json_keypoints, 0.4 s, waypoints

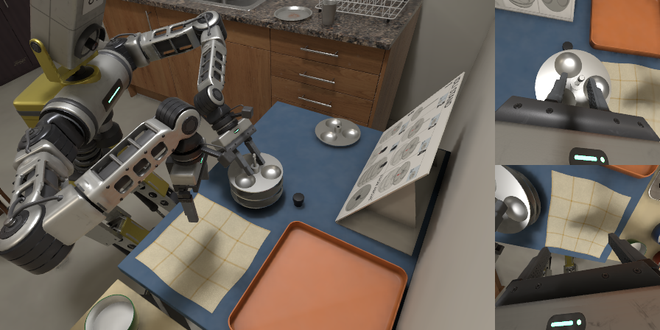R 387 -265 1025, 0 0 -100, 0 -100 0, 110. L 493 -99 953, 55 -36 -75, -55 -83 -1, 38. Base. Camera 578 -714 1569, -12 70 -70, 99 10 -7
{"right": {"points": [386.9, -264.9, 1145.0, 386.9, -199.8, 1025.0, 386.8, -329.8, 1025.0]}, "left": {"points": [426.3, -55.7, 1043.6, 476.5, -122.8, 952.9, 508.5, -74.5, 953.4]}, "base": [0.0, 0.0, 0.000]}

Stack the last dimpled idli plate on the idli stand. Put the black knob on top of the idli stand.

{"left": {"points": [421.8, -50.1, 1048.0, 470.1, -120.0, 957.3, 505.7, -66.4, 957.8]}, "base": [-0.1, 0.0, 0.000]}
